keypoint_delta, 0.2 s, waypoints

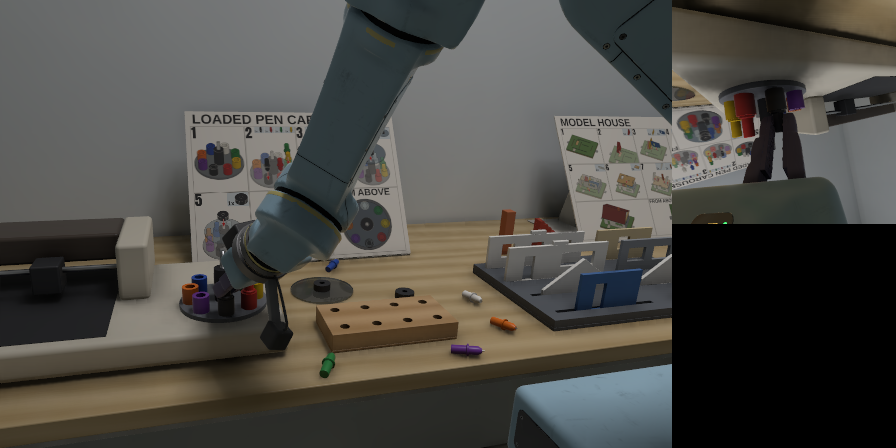R -127 266 602, -54 66 52, -70 0 -72, 10. Camera 358, 1 29 96, 100 -4 0

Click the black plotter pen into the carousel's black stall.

R500497500507501507493501492
